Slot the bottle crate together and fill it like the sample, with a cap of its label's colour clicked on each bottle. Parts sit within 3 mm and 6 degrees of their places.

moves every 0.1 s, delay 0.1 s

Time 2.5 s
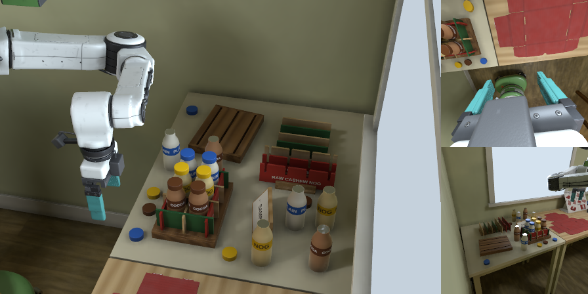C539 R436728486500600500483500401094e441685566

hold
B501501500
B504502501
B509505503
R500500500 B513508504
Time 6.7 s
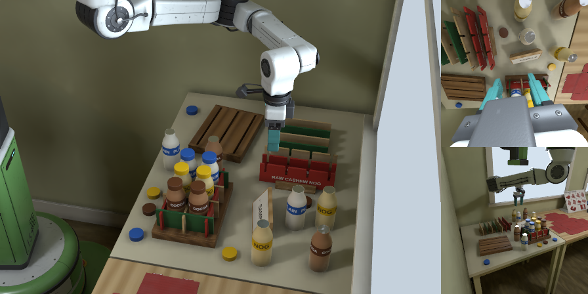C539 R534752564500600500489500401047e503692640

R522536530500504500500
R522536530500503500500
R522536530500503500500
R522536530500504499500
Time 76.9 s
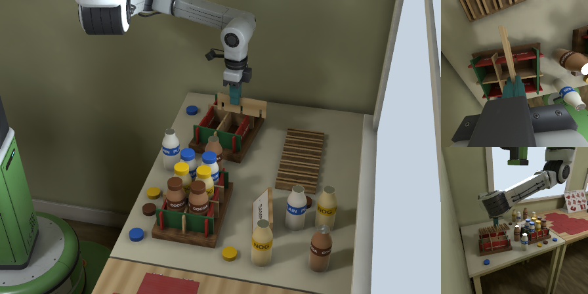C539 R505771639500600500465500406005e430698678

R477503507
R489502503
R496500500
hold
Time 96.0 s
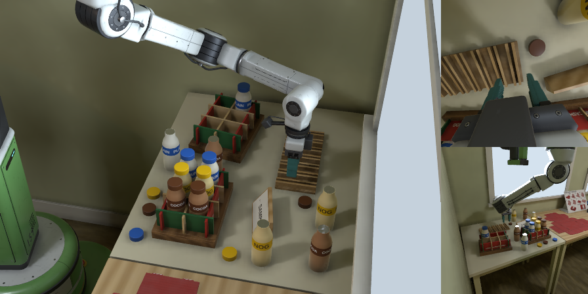C539 R552795579499600500477500403052e491721632

R518522460
R514517470
R509511481
R505504492
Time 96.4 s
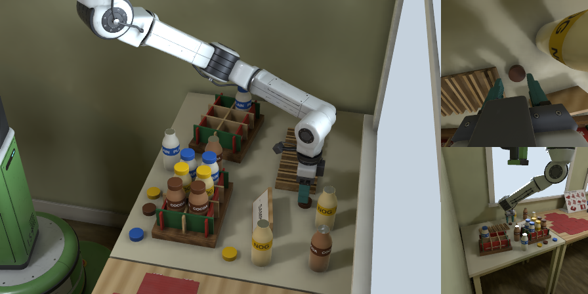C539 R558802565499600500477500403052e498723618

R502501497
hold
hold
R500508501
R500516501500500500460
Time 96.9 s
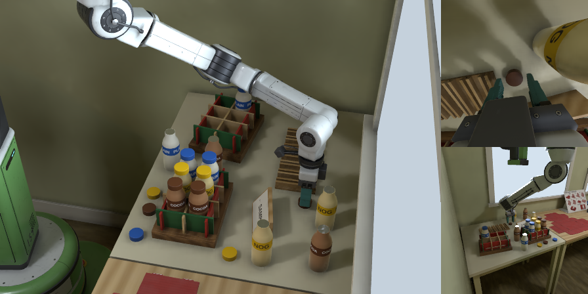C539 R559803564500600500477500403052e498723617

R499515500501500500460e501502494
R500508500500500500460
R500503500
R499501500500500500460
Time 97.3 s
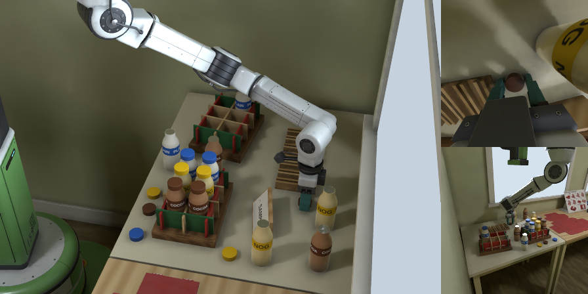C539 R559808565500600500477500403040e498724615

R499500499500500500490
R500500500500500500490
R500500500500500500490
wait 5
R500492500
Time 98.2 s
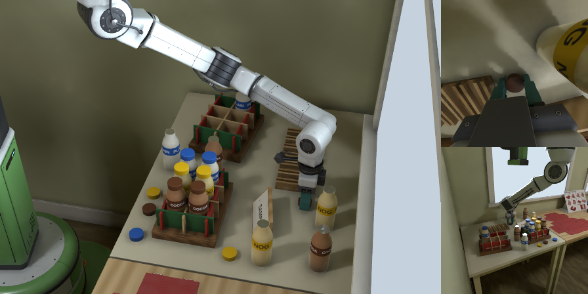C539 R559808565500600500477500403039e498724615

R500482500
R500467499
R500456498
R500450492e510480510
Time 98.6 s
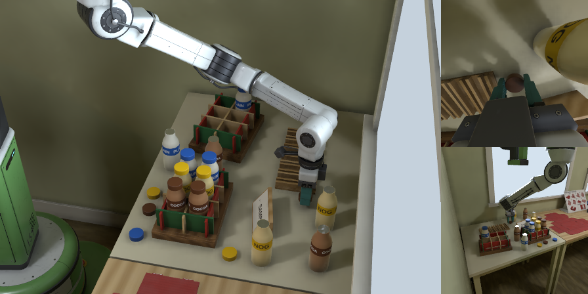C539 R559798564500600500477500403039e499721619

R501449486
R501450478
R501453472
R501460466
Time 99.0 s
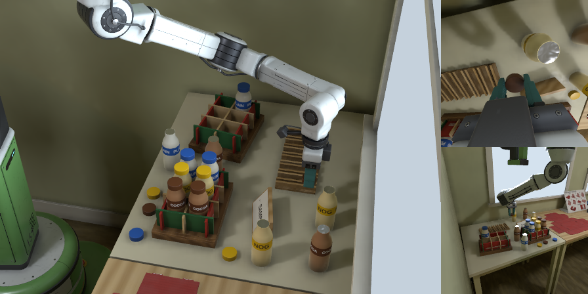C539 R559777557500600500477500403039e505712618

R502468461e518482474
R502481455e517485466
R502491449e514489459
R503498446
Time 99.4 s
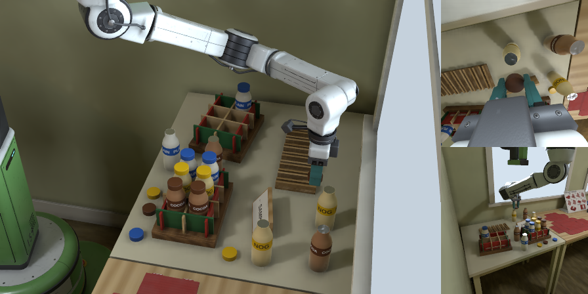C539 R560766540499600500477500403039e512706604

R503501445
R502503447
R502502451
R502501463
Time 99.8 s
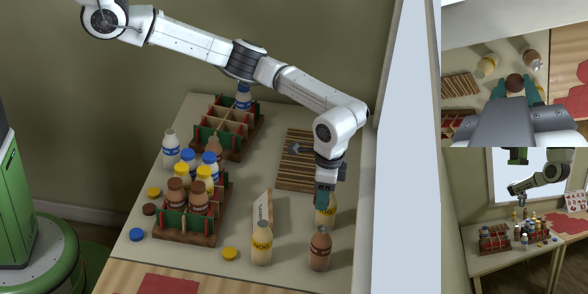C539 R560766517499600500477500403039e514703582

R501501475
R500500488
hold
hold
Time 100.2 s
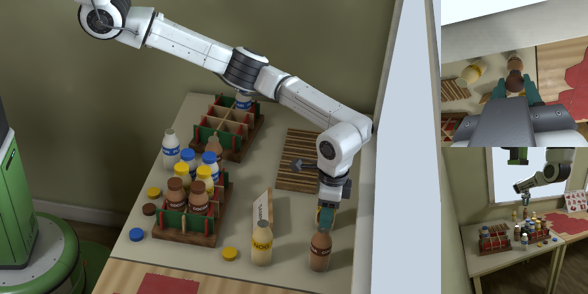C539 R561767508500600500477500403039e513701575

hold
R500512500
R500523500
R500524500
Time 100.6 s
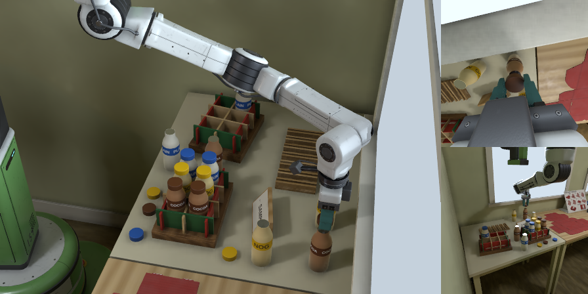C539 R561772508499600500477500403039e512703574

R500517500e498503496
R500513500
R500512500
R500510500
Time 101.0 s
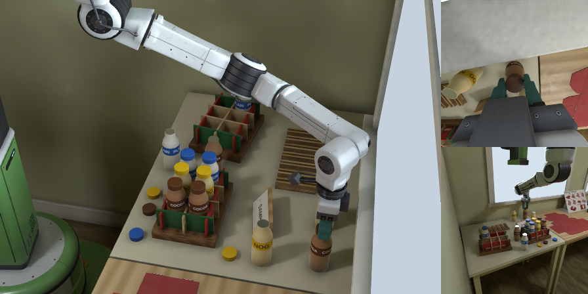C539 R561777507500600500477500403039e512704572

R500512500
hold
R499512501
hold
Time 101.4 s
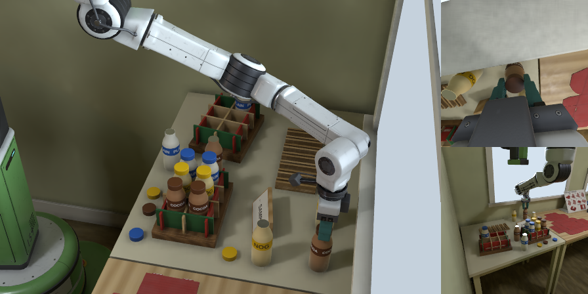C539 R561777507500600500477500403039e512704572

hold
R499503501
R499494501
R499475501
R499456501
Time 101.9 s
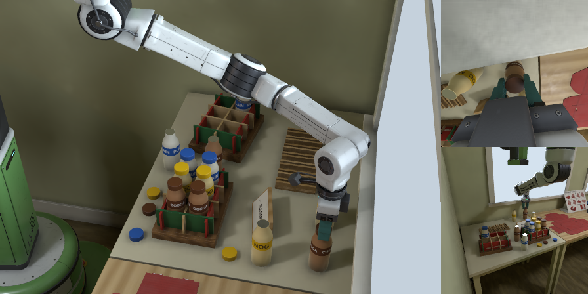C539 R561774508500600500477500403039e512704574

R497454508
R492461518e508489528
R486474531e504498542
R481485541e499506550
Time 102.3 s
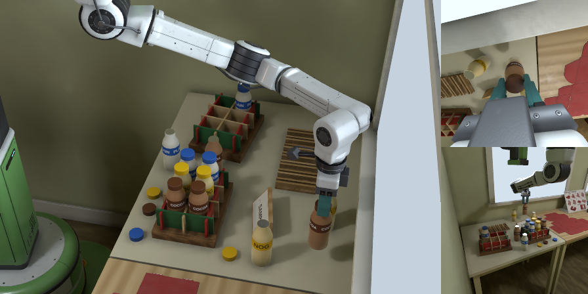C539 R558758515500600500477500403039e515700586

R478493547e493512553
R477494549e489512553
R476495549e486511552
R476495549e483510550
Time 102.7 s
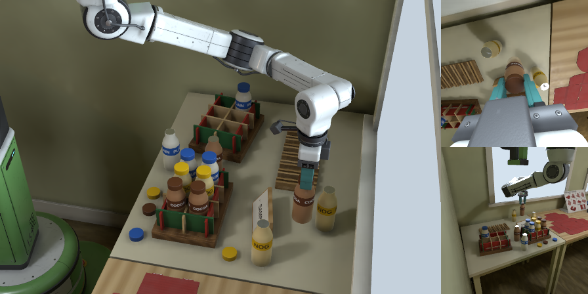C539 R548755535500600500477500403039e511705609

R477495550e481508548
R477495550e481499549
R477495550e480492550
R477495550e476494548
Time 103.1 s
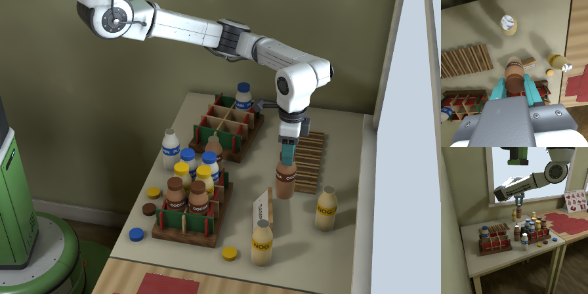C539 R539754556500600500477500403039e503706630

R477495549e474491547
R477495550e472485547
R477494550e468488545
R477495550e463494541
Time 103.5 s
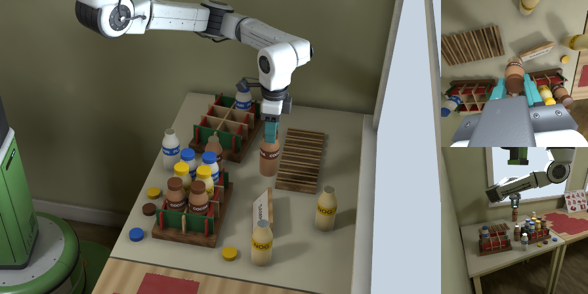C539 R529752577500600500477500403039e491702650

R477495549e459496538
R477494549e456495536
R477494549e454494533
R477495549e452493530
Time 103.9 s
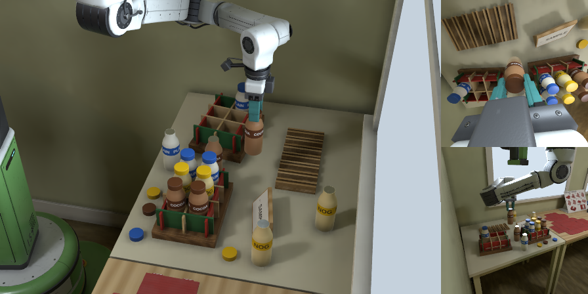C539 R520750599500600500477500403039e472700665

R477497549e450494526
R477499548e449494522
R478502547e449494518
R480504543e454495513
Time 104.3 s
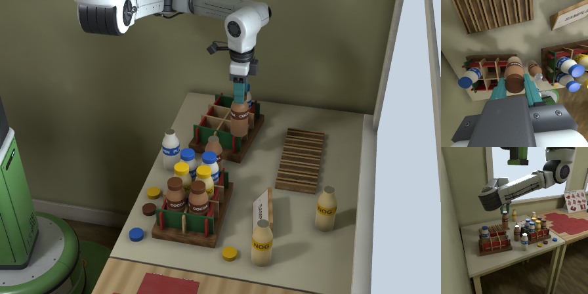C539 R510750619500600500477500403039e450697675

R485504533e465496508
R490502521e477497505
R495500510
hold
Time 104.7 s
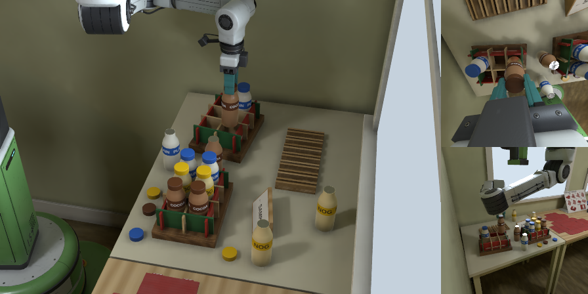C539 R506752629500600500477500403039e439697678

hold
hold
R500508500
R500517499499500499500
R500523499
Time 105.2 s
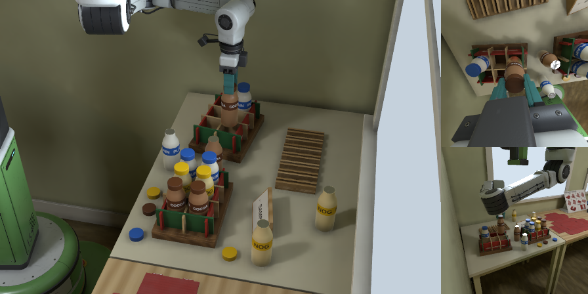C539 R506754630500600500477500403039e438699677

R500525499
R500528500
R500528500
R500521500
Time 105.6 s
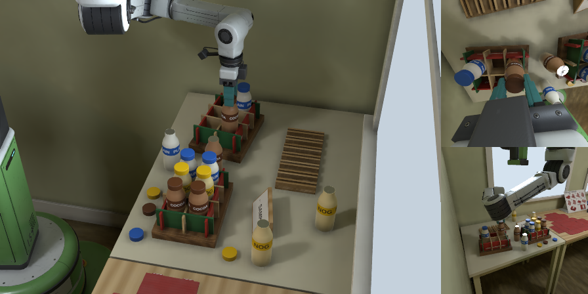C539 R506766629500600499477499403039e436705675

R500512500
R500504500
hold
hold
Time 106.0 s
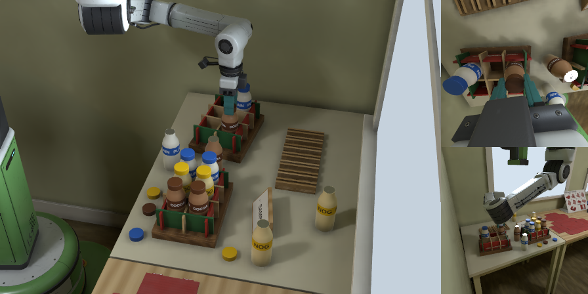C539 R506771629501600499477499403039e436707674

R500500500500500500513
hold
hold
hold
hold
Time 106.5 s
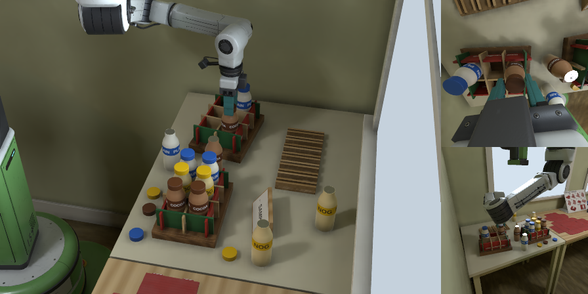C539 R506771629501600499477500403052e436707674

hold
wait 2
R500491499e502493503
R500482497
R500474491
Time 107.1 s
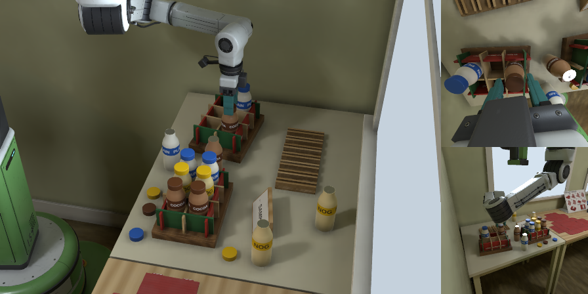C539 R506767629501600499477500403052e437704675

R499471481
R500479466
R499490454
R499498446
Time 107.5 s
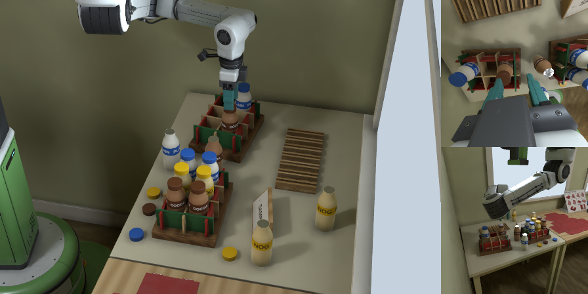C539 R506759616501600499477500403052e446704674

R499502444e544514481
R499503443e546514477
R499503443e550506475
R499506443500500500500e552501472
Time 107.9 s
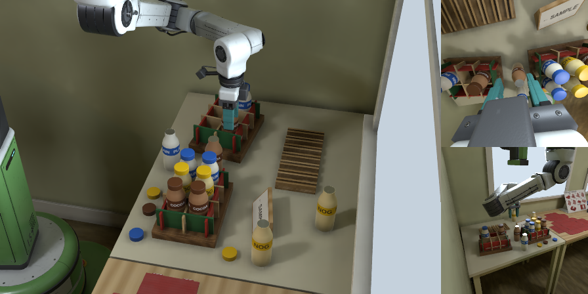C539 R505760592500600500477500403052e466709664

R499510445e548507466
R499515446e539517461
R499520448
R499524449500500500500
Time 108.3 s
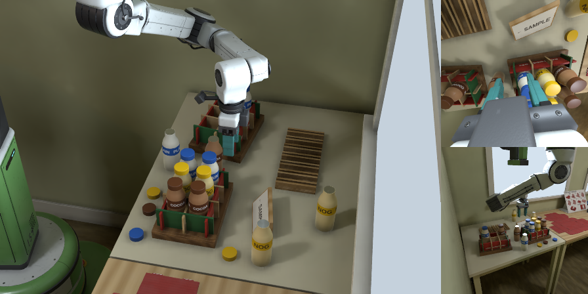C539 R504766568500600500477500403052e484715648

R499525449
R499526449
R499526449e517517454
R500526449e515514454
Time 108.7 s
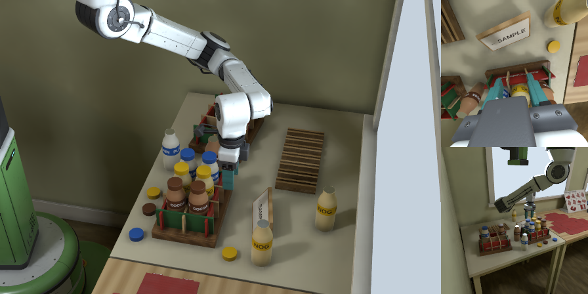C539 R504777547500600500477500403052e492724628

R500525450e512513453
R499527451e508513454
R499529453
R500533461
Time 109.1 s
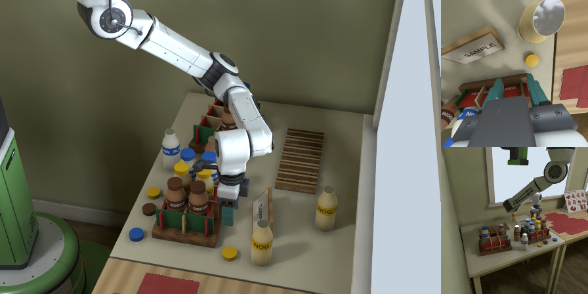C539 R503789526500600501477501403052e496729608

R501535471
R501530482e490514481
R501521491
R500511497
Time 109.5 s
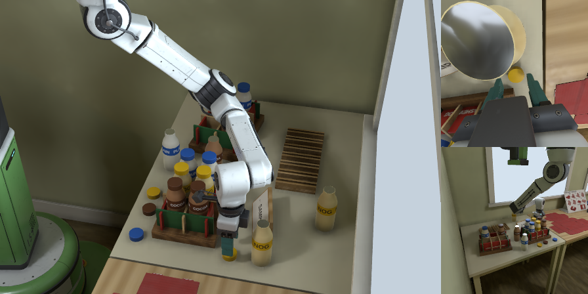C539 R503802517500600500477500403052e493734599

hold
hold
hold
hold
R500508500
